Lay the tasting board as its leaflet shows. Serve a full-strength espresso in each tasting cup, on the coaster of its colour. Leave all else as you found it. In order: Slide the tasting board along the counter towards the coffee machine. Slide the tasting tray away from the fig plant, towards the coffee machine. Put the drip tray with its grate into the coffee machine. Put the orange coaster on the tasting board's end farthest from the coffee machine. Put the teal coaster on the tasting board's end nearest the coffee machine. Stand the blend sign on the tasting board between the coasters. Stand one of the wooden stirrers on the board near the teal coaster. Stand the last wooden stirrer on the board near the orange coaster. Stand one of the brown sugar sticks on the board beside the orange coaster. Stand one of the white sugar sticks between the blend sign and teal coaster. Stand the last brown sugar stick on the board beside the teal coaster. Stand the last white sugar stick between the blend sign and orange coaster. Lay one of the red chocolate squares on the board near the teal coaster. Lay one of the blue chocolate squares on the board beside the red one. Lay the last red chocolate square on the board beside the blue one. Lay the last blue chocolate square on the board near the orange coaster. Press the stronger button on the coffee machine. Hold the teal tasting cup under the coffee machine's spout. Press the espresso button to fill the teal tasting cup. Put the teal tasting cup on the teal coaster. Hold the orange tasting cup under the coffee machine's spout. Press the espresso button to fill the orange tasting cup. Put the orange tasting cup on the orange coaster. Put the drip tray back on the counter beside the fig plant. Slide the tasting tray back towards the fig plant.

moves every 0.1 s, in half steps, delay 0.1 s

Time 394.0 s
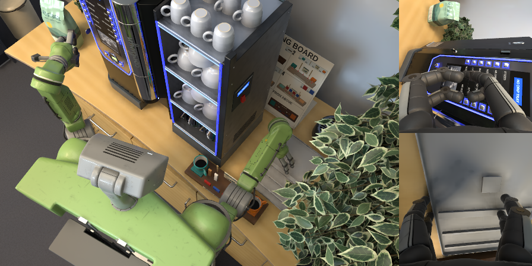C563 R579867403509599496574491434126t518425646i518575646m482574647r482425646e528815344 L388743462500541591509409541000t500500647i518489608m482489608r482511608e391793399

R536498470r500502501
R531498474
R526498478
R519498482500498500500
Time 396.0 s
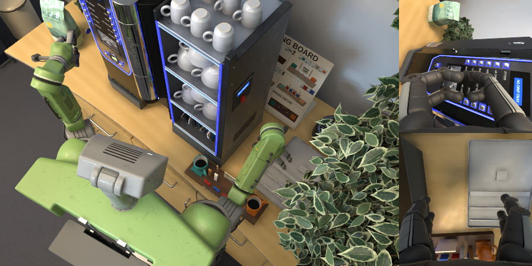C563 R567840401516597519576500435126t518426646i518575646m482574647r482426647e518814332 L389743462500541591509409541000t500500647i518489608m482489608r482511608e391793399

hold
hold
hold
R501500497
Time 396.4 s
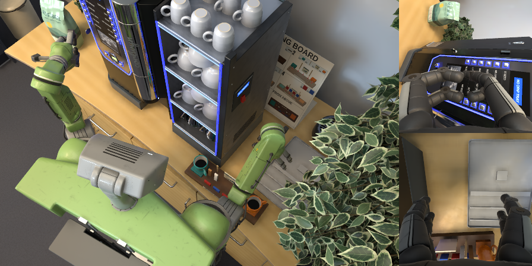C563 R567840401515597519576500435126t518426646i518575646m482574647r482426647e518814332 L388742462500541591509409541000t500500647i518489608m482489608r482511608e391793399

hold
hold
hold
hold
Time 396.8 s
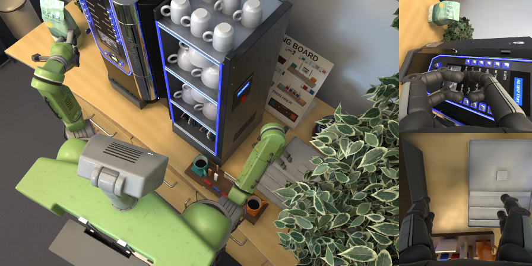C563 R567840401515597519576500435126t518426646i518575646m482574647r482426647e518814332 L388743462500541591509409541000t500500647i518489608m482489608r482511608e391793399

hold
hold
hold
hold
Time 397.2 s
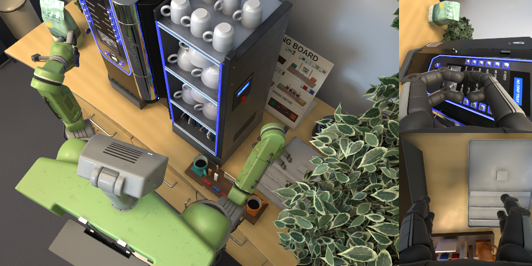C563 R567840401515597519576500435126t518426646i518575646m482574647r482426647e518814332 L388743462500541591509409541000t500500647i518489608m482489608r482511608e391793399

hold
hold
hold
hold
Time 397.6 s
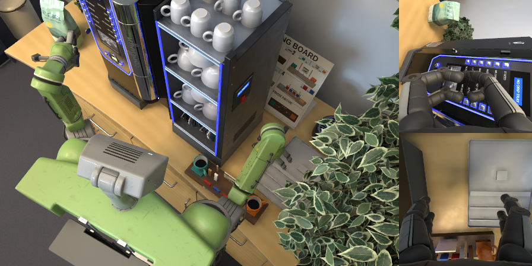C563 R567840401515597519576500435126t518426646i518575646m482574647r482426647e518814332 L388743462500541591509409541000t500500647i518489608m482489608r482511608e391793399

done
